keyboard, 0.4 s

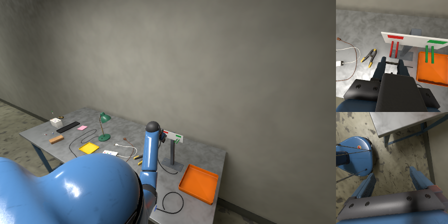R 303 778 194, -3 98 20, 59 -15 80, 94. L -48 592 733, 15 81 57, 88 16 -46, 34. Camera 1760, 0 46 89, 100 0 0

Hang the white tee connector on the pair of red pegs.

L> d3 w5 x33
